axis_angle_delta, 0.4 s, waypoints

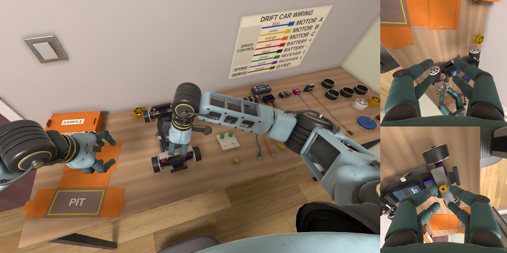R 429 -69 138, 5 16 -99, -95 31 0, 20, tips 18 -18 131, 19 19 131, -19 16 131, -19 -15 131. L 434 140 202, 37 -26 -89, 88 -22 43, 36, tips 19 26 131, 19 -26 131, -19 -26 132, -19 26 131. Base. Head -17 53. Camera 124 -21 656, 58 -18 -80, -29 -96 0

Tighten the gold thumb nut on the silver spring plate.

right position: -1.3 -0.1 -0.3; rotation: 0.01 0.00 1.00 44.7; gripper: 0.9; thumb: 0.0 0.4 0.0; index: 0.0 -0.6 0.0; middle: 0.0 -0.5 0.0; ring: 0.0 0.6 0.0
left position: 0.0 0.0 0.0; gripper: 3.6; thumb: 0.0 -0.1 0.0; index: 0.0 0.0 0.0; middle: 0.0 0.0 0.0; ring: 0.0 0.0 0.0
